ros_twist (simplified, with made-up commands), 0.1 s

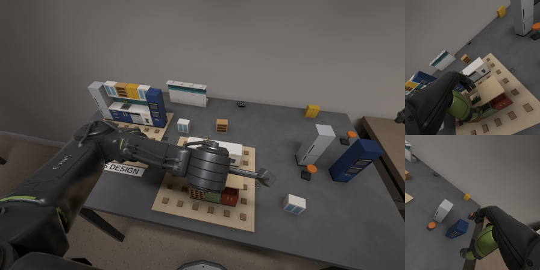R 461 -390 299, 1 1 -100, 100 0 1, 74, tips 15 2 124, 24 91 126, 7 91 125, -10 40 66, -21 39 59. L 361 27 132, 0 1 -100, -100 -2 0, 44, tips 15 -17 124, 23 -76 126, 6 -76 125, -10 -42 56, -22 -42 51. Base. Head 12 47. Camera 100 14 580, 67 14 -73, 21 -98 0

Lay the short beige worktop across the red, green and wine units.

right_twist: {linear: {x: 0.000, y: 0.000, z: 0.000}, angular: {x: 0.00, y: 0.00, z: 0.00}}
right_gripper: {position: 0.074}
right_thumb: {thumb_x: 0.000, thumb_y: 0.000, thumb_z: 0.000}
right_index: {index_x: 0.000, index_y: 0.000, index_z: 0.000}
right_middle: {middle_x: 0.000, middle_y: 0.000, middle_z: 0.000}
right_ring: {ring_x: 0.000, ring_y: 0.000, ring_z: 0.000}
right_little: {little_x: 0.000, little_y: 0.000, little_z: 0.000}
left_twist: {linear: {x: -0.005, y: -0.001, z: -0.031}, angular: {x: 0.00, y: 0.00, z: 0.00}}
left_gripper: {position: 0.029}
left_thumb: {thumb_x: 0.000, thumb_y: 0.000, thumb_z: 0.000}
left_index: {index_x: 0.000, index_y: 0.000, index_z: 0.000}
left_middle: {middle_x: 0.000, middle_y: 0.000, middle_z: 0.000}
left_ring: {ring_x: 0.000, ring_y: 0.000, ring_z: 0.000}
left_little: {little_x: 0.000, little_y: 0.000, little_z: 0.000}
cmd_vel: {linear: {x: 0.000, y: 0.000}, angular: {z: 0.00}}
head: {pan: 0.00, tilt: 0.00}
